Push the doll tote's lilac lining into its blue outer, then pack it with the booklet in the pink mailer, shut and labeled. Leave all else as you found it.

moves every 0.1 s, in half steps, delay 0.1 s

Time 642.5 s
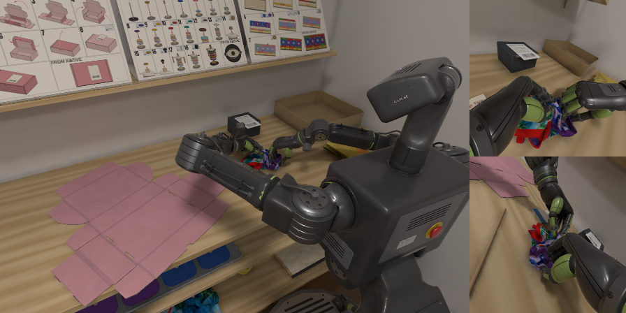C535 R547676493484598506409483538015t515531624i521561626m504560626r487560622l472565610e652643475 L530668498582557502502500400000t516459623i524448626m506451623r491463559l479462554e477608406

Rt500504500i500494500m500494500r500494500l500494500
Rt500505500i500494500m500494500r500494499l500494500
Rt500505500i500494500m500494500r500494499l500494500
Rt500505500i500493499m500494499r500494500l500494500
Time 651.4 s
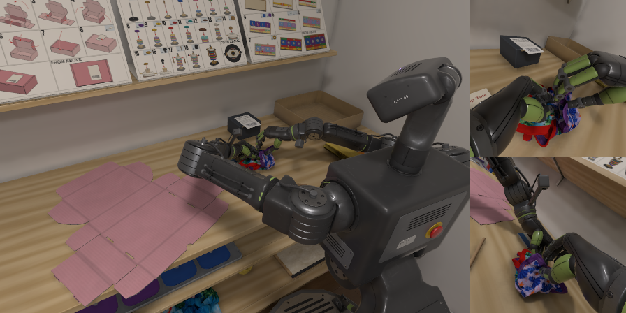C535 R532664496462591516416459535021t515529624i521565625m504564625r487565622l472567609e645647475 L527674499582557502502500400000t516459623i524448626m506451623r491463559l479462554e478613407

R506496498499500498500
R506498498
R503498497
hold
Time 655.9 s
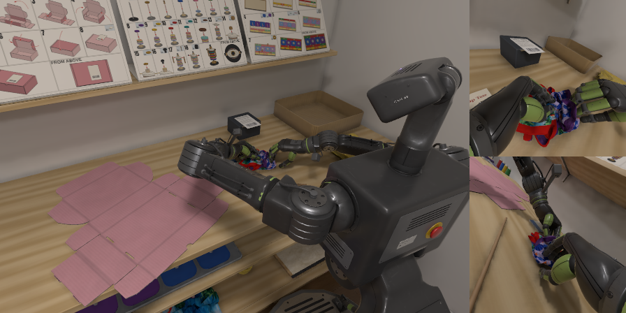C535 R546676490463592514414460533026t514526624i521567625m504567625r487568622l472570609e660650470 L527674499582557502502500400000t516459623i524448626m506451623r491463559l479462554e478613407

hold
Rt501506500i500495500m500495500r500495500l500495500
hold
Rt500506500i500495500m500495500r500495500l500495500
Rt500505500i500495500m500495500r500495500l500495500
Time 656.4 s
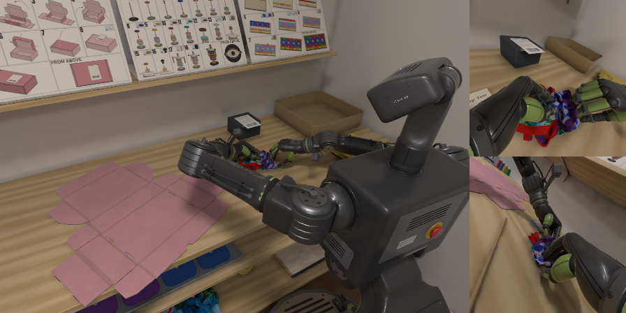C535 R546675490463592514414460533016t515531624i521563625m504563625r487564622l472565609e660650470 L527674499582557502502500400000t516459623i524448626m506451623r491463559l479462554e478613407

Rt500504500i500495500m500495500r500495500l500495500
Rt500505500i500495500m500495500r500494500l501495500
Rt500505500i500495500m500495500r500494500l501495500
Rt500505500i500495500m500495500r500494500l500495500
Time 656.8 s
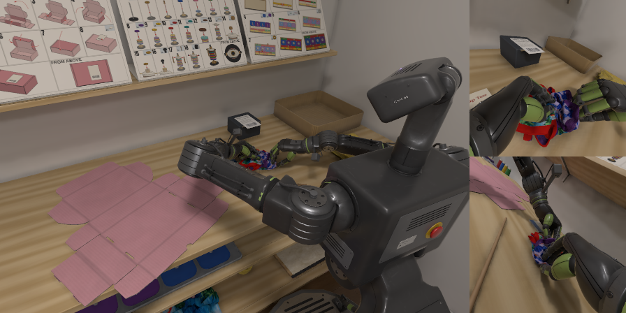C535 R546675490463592514414460533004t515538625i521556626m504556626r487556622l473558609e660650470 L527674499582557502502500400000t516459623i524448626m506451623r491463559l479462554e478613407

Rt500505500i500494500m500495500r500494500l500495500
Rt500506500i500494500m500494500r500494500l500495500
Rt500507500i500493499m500494500r500495500l500495500
Rm500495499l500496500
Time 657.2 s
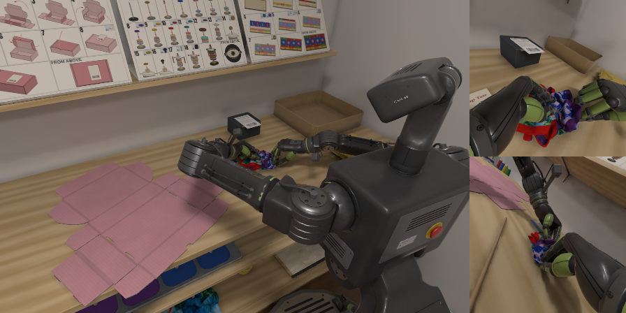C535 R546675490463592514414460533000t515540626i522552626m504550626r487549622l472552609e660650470 L527674499582557502502500400000t516459623i524448626m506451623r491463559l479462554e478613407

Rt501513495i499490497m500497498
Rt503525490i498486494m501493496
Rt504533485i497482491m501491495
Ri496484492
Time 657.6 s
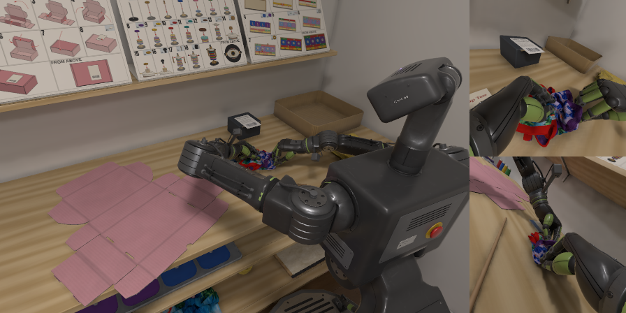C535 R546675490463592514414460533000t514544625i524547624m504548625r487547622l472549609e660650470 L527674499582557502502500400000t516459623i524448626m506451623r491463559l479462554e478613407

Ri495486493m501490495
hold
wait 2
R500496497
R499494498
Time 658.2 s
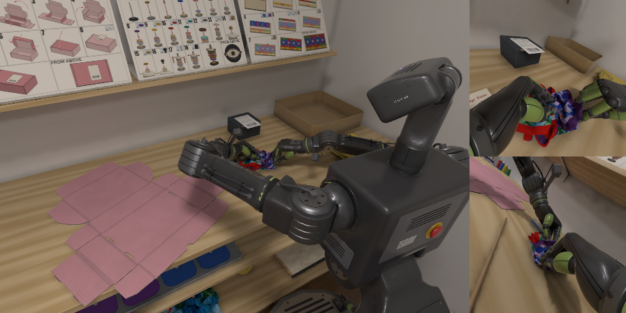C535 R546675490463592514414460533000t513550623i523548625m502548626r487547622l472549609e660650470 L527674499582557502502500400000t516459623i524448626m506451623r491463559l479462554e478613407

R497488500
R496486501
R493488501
R488490502m503491495
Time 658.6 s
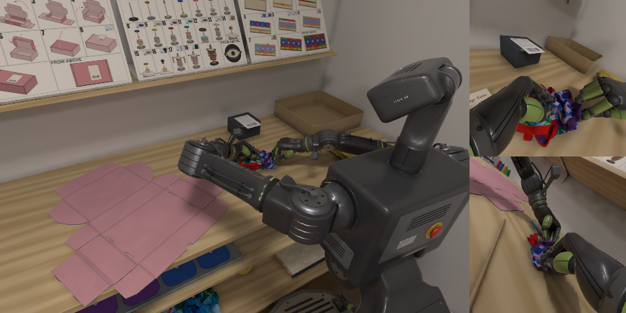C535 R545674491463592514414460533000t513550623i523548625m502548626r487547622l472549609e659650471 L527674499582557502502500400000t516459623i524448626m506451623r491463559l479462554e478613407

R487494503
R485496504
R485496504
R488498505m501490495
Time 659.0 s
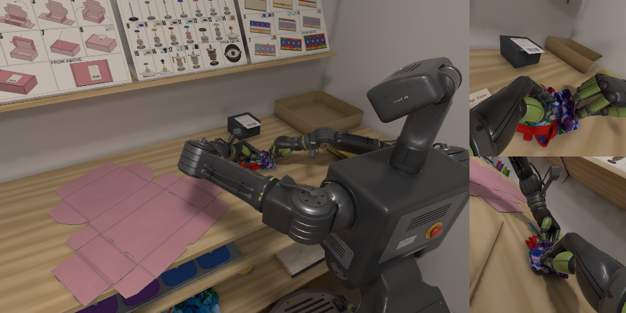C535 R542673492463592514414460533000t514550623i523548625m504549626r487547622l472549609e656649472 L527675499582557502502500400000t516459623i524448626m506451623r491463559l479462554e478613407

R491498502
R494498500
R497498500
hold
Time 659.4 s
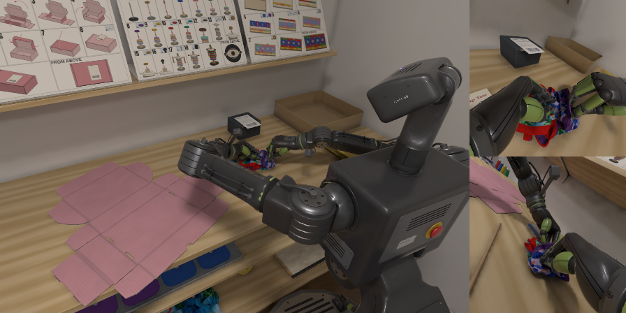C535 R540673492463592514414460533000t513551623i523548625m502548626r487547622l472549609e654649472 L527675499582557502502500400000t516459623i524448626m506451623r491463559l479462554e478613407

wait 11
Rt502504497i499505501m500506500r501506500l502501499
Rt501495500l506493496
Ri499505501m501506500r500506500l506493496
Rt500489502i499506501m501505500r500505500l505492496
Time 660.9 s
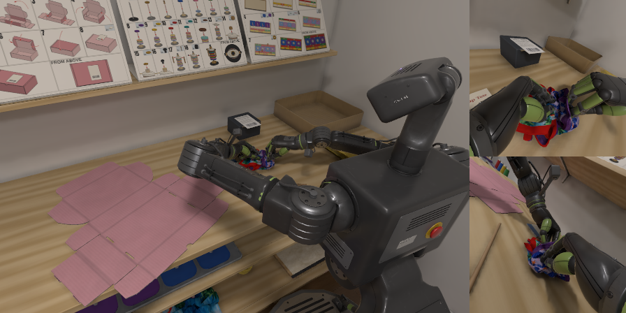C535 R540673492463592514414460533000t513551622i522552626m502552625r488552622l475548608e654649472 L527674499582557502502500400000t516459623i524448626m506451623r491463559l479462554e478613407

Rt500488502m501504500r500505500l504492495
Rm501503500r500503500l504492495
Ri500503500l502493495
Rl501496496
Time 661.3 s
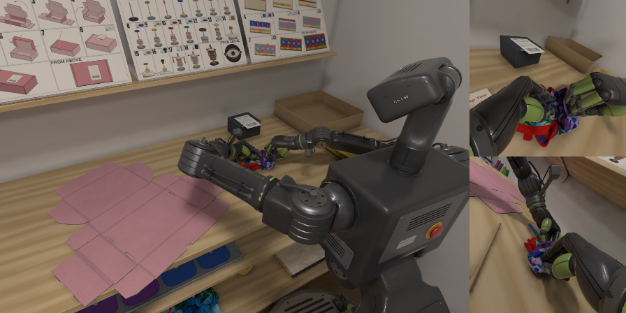C535 R540673492463592514414460533002t512540624i521557627m503557625r488557622l481537601e654649472 L527674499582557502502500400000t516459623i524448626m506451623r491463559l479462554e478613407

Ri500501499l501498497
Ri499499499l501499497
Rl501498497
Ri500499500l501498497
Rl501498497
Rl501499497
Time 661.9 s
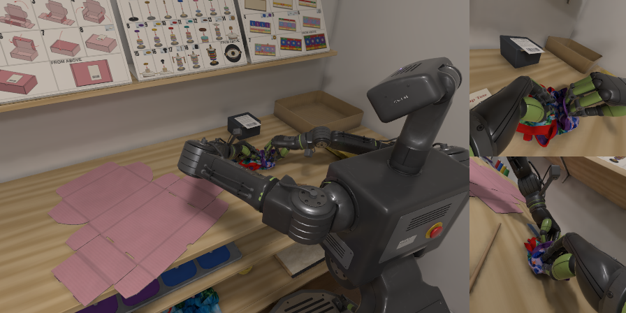C535 R540673492463592514414460533004t512538624i521557626m504557625r488557622l484531594e654649472 L527674499582557502502500400000t516459623i524448626m506451623r491463559l479462554e478613407

R499502498
R496504498l500499497 L500496500
R495506497l500499497
R495506497l500499497 L497496500
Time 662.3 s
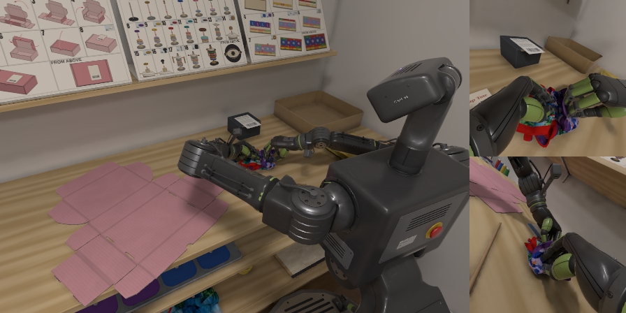C535 R539674492463592514414460533004t512538624i521557626m504557625r488557622l484529590e653650472 L527674499582557502502500400000t516459623i524448626m506451623r491463559l479462554e478613407

R496506495l500499497 L497496500
R497506497l500499497 L499494498
R497506497l500499497 L499494498
R500506497l500499497
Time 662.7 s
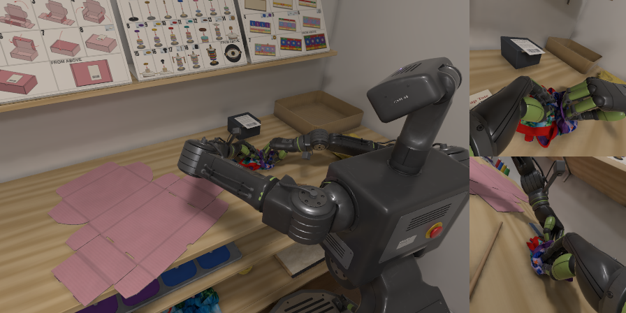C535 R538675492463592514414460533004t512538624i521557626m504557625r488557622l484528586e652651471 L526674499582557502502500400000t516459623i524448626m506451623r491463559l479462554e478613407

R502506499l501500497 L498496501
R502506499l501500497
R502506499l500500497 L500496500
R502506499l500500497 L499496498
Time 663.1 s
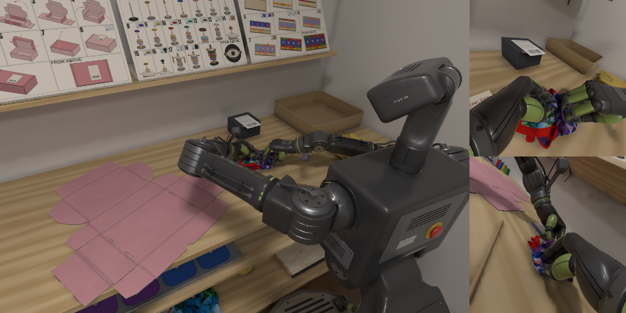C535 R538677492463592514414460532003t512539623i521557626m504557625r488557622l485527581e652652471 L526673499582557502502500400000t516459623i524448626m506451623r491463559l479462554e478613408

R500508500l500500497
R500508500t500499501l500500497
Rl500500497
Rl500500497 L500498500
R502506499l500500497
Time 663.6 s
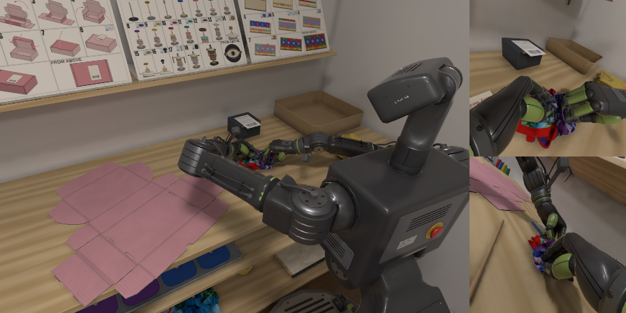C535 R538677492463592515414460532000t512542623i521557626m504557625r488557622l485527576e652652471 L526673499582557502502500400000t516459623i524448626m506451623r491463559l479462554e478613408

Rl500500497
Rl500500497
Rl499500497
Rl499501497 L502494499
L502492499
R500506500499500498500l500501497 L499488498
